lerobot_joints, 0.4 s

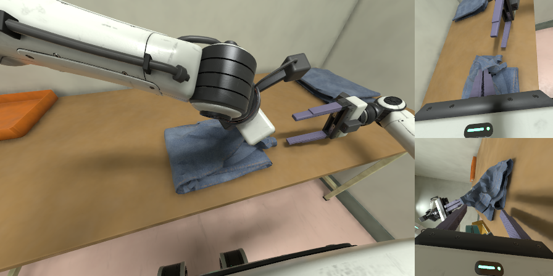R joints 19 65 -5 75 139 -98 5, 424 -346 884, 9 97 -25, -2 -25 -97, 99. L joints 120 3 -100 109 68 -54 46, 423 -187 943, 52 -52 -68, -85 -35 -39, 3. Torso joints 216. Base. Head -10 46. Camera 149 -14 1186, 68 -12 -72, -17 -98 0
{"right_j1.pos": 18.7, "right_j2.pos": 64.6, "right_j3.pos": -5.4, "right_j4.pos": 75.3, "right_j5.pos": 139.2, "right_j6.pos": -97.6, "right_j7.pos": 5.4, "right_grip.pos": 78, "left_j1.pos": 120.2, "left_j2.pos": 2.6, "left_j3.pos": -99.7, "left_j4.pos": 108.9, "left_j5.pos": 68.5, "left_j6.pos": -53.7, "left_j7.pos": 46.2, "left_grip.pos": 2, "t1.pos": 215.9, "forward.pos": 0.0, "left.pos": 0.0, "turn_left.pos": 0.0, "pan.pos": -10.0, "tilt.pos": 46.0}

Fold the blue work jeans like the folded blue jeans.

{"right_j1.pos": 3.7, "right_j2.pos": 67.4, "right_j3.pos": 5.4, "right_j4.pos": 83.0, "right_j5.pos": 146.0, "right_j6.pos": -91.6, "right_j7.pos": 5.7, "right_grip.pos": 70, "left_j1.pos": 120.9, "left_j2.pos": 3.2, "left_j3.pos": -98.2, "left_j4.pos": 108.5, "left_j5.pos": 69.7, "left_j6.pos": -53.9, "left_j7.pos": 45.5, "left_grip.pos": 0, "t1.pos": 215.9, "forward.pos": 0.1, "left.pos": 0.0, "turn_left.pos": 0.0, "pan.pos": -9.9, "tilt.pos": 46.0}
